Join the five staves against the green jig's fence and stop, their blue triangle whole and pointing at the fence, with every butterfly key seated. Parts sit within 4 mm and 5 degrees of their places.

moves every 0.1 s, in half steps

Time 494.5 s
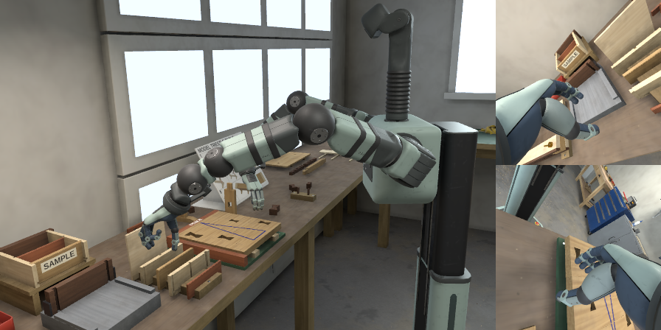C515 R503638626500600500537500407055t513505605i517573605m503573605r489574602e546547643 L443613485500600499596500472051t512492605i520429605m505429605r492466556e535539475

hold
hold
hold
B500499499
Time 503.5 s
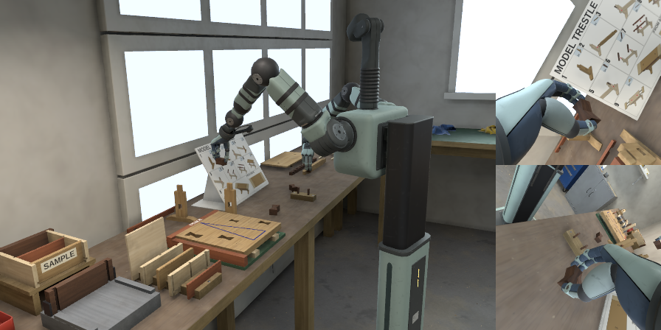C515 R569635743500600500470500405028t513519604i520560605m505560605r491536546e615547727 L472605664499600500571500430036t513485604i520437605m505437605r492464547e513515594

L595542476499486498500
L581534481500488500500
L559526486500492500500
L532514491499496498500
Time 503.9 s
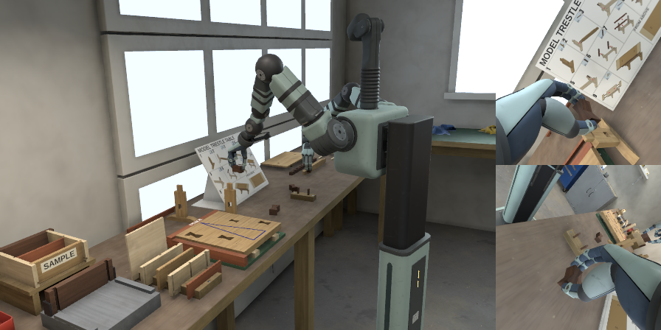C515 R570635743500600500470500405028t513519604i520560605m505560605r491536546e615547727 L487612661499600500576500436036t513485604i520437605m505437605r492464547e517513597

hold
hold
hold
hold
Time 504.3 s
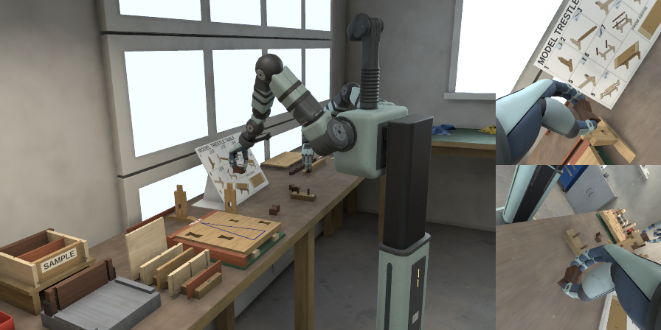C515 R569635743500600500470500405028t513519604i520560605m505560605r491536546e615547727 L487612661500600499577499436036t513485604i520437605m505437605r492464547e517512597

hold
B496501502
B486503508
B471505515
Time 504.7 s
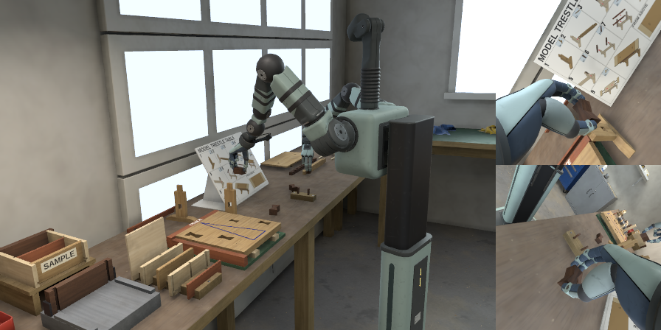C515 R569636740500600500471500404028t513519604i520560605m505560605r491536546e615547725 L488613657500600498578499437036t513485604i520437605m505437605r492464547e518512594

B457506522
R508490485501500502500 B447508527
B443509529
L502500499501500502500 B442509529
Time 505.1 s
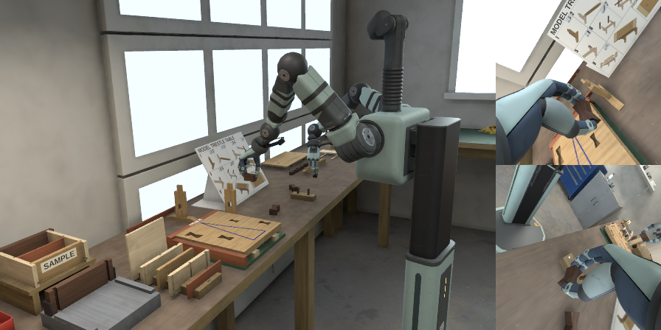C515 R574635715499600500479500402028t513519604i520560605m505560605r491536546e620546708 L500612626500600500582500443036t513485604i520437605m505437605r492464547e533512569

B447507528
B456506523
B470504516
B484503509
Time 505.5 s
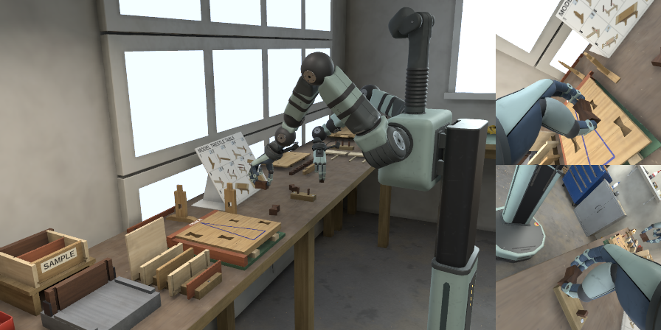C515 R577635699500600500485500401028t513519604i520560605m505560605r491536546e624547692 L509612605499600500586500449036t513485604i520437605m505437605r492464547e547513549

L498500504
hold
hold
hold
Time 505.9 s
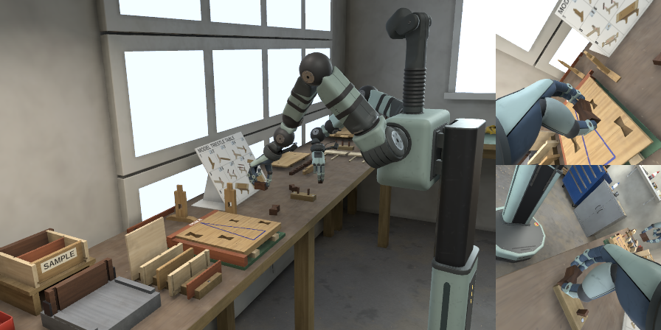C515 R576636700500600500485500401028t513519604i520560605m505560605r491536546e624547692 L508613606500600499586500449036t513485604i520437605m505437605r492464547e547513548

hold
hold
hold
hold
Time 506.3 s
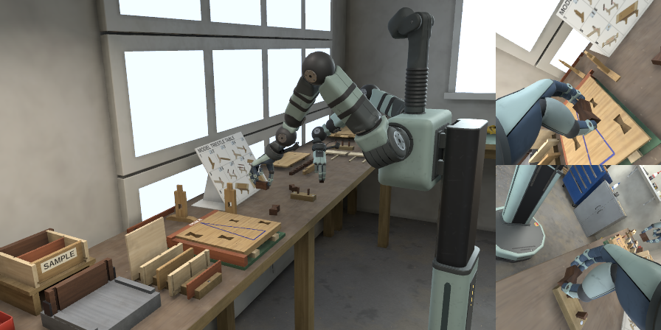C515 R577635699500600500485500401028t513519604i520560605m505560605r491536546e624547691 L509612605500600500586500449036t513485604i520437605m505437605r492464547e548512547

hold
R500498500500504500500 L502502499
R496492498500518500500t504530489 L503520497
R490484498500538500500 L503544497
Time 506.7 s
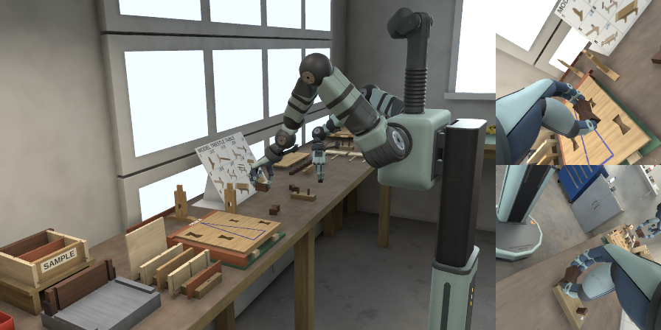C515 R576635700500600500476500403028t513519604i520560605m505560605r491536546e625546692 L509615605500600499586500449036t513485604i520437605m505437605r492464547e547513548

R480478499500560500500 L500570497
R474474501500574500500 L499584498
R472472501500582500500 L499578498
R472470501500584500500 L502558499
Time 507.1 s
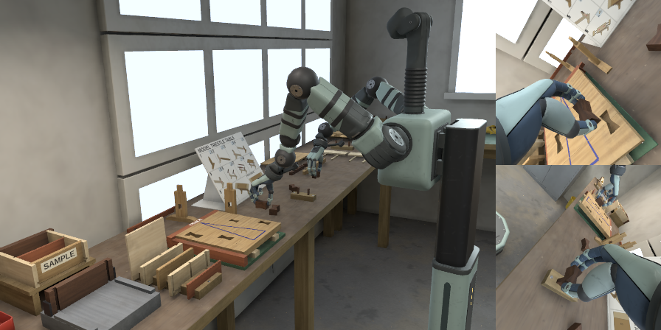C515 R570630700500600500428500431028t513519604i520560605m505560605r491536546e633539692 L508632605500600499586500449036t513485604i520437605m505437605r492464547e539522555

R472468501500586500500 L502530499
R473468499500586500500 L503508497
R473470499502586499500
R470470499502586499500e496468477 L502498499502500499500
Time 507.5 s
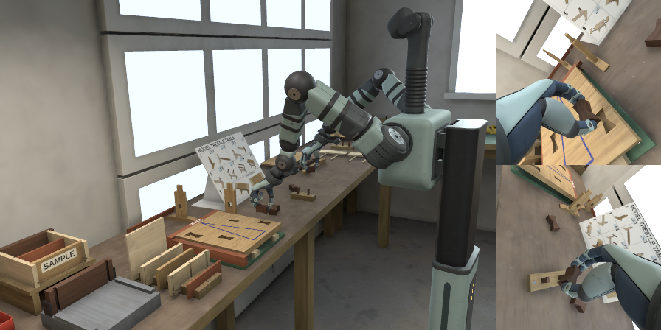C515 R564623700501600500401501487028t514519604i520560605m505560605r491536546e638530689 L509634605500600500586500449036t513485604i520437605m505437605r492464547e537525557

R467470502501586502500
R467472502501584502500 L500500497
R470472502500584500500
R473472499500582500500
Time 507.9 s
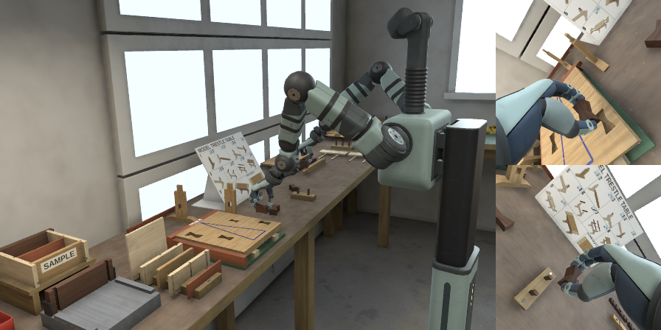C515 R557618701500600499412501548028t514519604i520560605m505560605r491536546e632523681 L508634605500600500586500449036t513485604i520437605m505437605r492464547e537525557

R477476498501568502500
R483482499501550502500 L502498499
R493490501500528500500
R500496500500510500500
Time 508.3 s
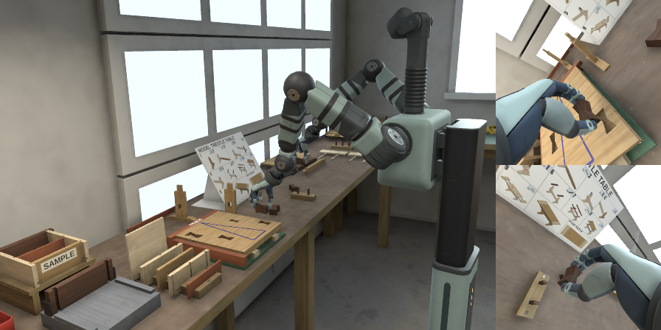C515 R553615701500600500431500573028t514519604i520560605m505560605r491536546e624521673 L508634605500600500586500449036t513485604i520437605m505437605r492464547e537525557

hold
hold
hold
hold
hold
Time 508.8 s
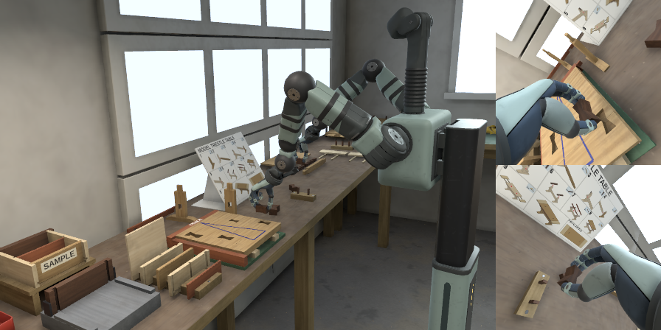C515 R553615701500600500431500573028t514519604i520560605m505560605r491536546e623521673 L508634605500600500586500449036t513485604i520437605m505437605r492464547e537525557

L501498502
L501498502
hold
hold
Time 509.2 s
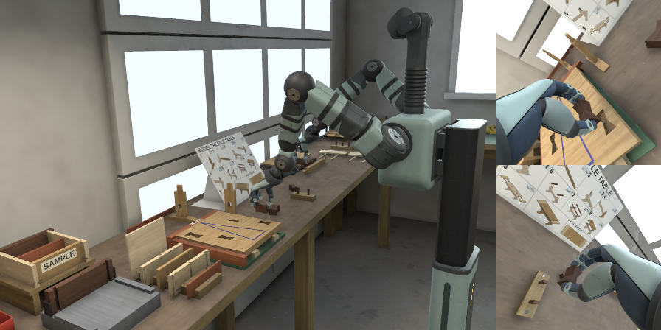C515 R553615701500600500431500573028t514519604i520560605m505560605r491536546e623521673 L508634606500600500586500449036t513485604i520437605m505437605r492464547e537525557

L507516496502498496500
L515534495503498492500
L515538495503498492500
L510532497503498492500
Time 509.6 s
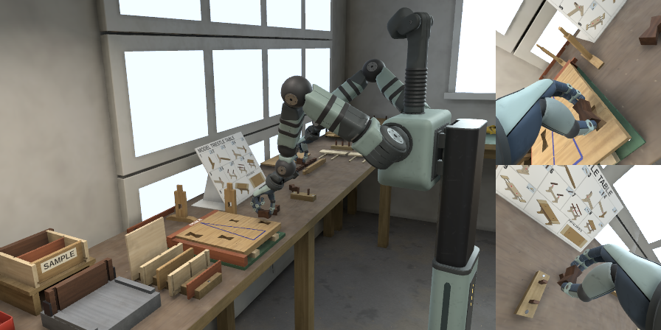C515 R553615701500600500431500573028t514519604i520560605m505560605r491536546e623521673 L510640605505600502586497450036t513485604i520437605m505437605r492464547e534529557

L505522496505500490500
L499514496506500489500
L496510495505500493500
L497508497
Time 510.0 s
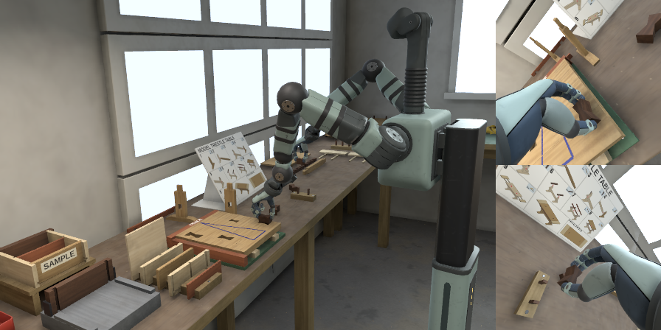C515 R553615701500600500431500573028t514519604i520560605m505560605r491536546e623521673 L510644605511599505586493450036t513485604i520437605m505437605r492464547e531533554

L496502498
L493502498
L495502497504500507500
L502502493508498512500
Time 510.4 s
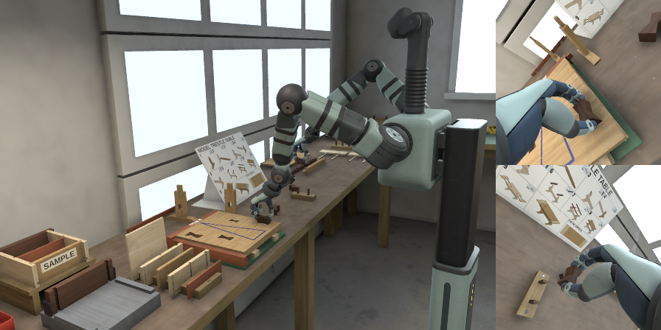C515 R554615701500600500431500573028t514519604i520560605m505560605r491536546e623521673 L509645604510599506586495450036t513486605i520437605m505437605r492464547e530534553

L502500490
L501500492501500504500
L502500496492500507500t501468489r500499500
L504502499485500510500
